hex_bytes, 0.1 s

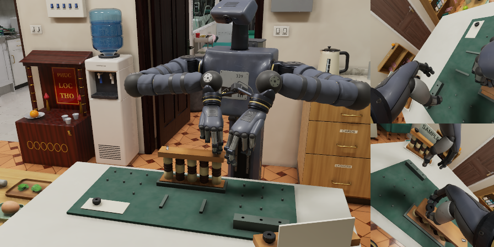R 94 474 1052, 1 100 0, -6 0 -100, 17, tips 15 29 124, 24 62 125, 7 61 125, -11 42 56, -22 42 51. L 149 438 916, 0 100 0, 69 0 72, 65, tips 15 -7 124, 23 -86 125, 6 -86 125, -10 -40 66, -22 -39 60. Base. Camera 630, -1 35 94, 100 2 0

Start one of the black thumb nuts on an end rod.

7FE7FC8088017FB95FF917ED77A83A80A84581D80783C81C800800800800800800800800800800800800524800800800800800800800800800800800800800800800800800800
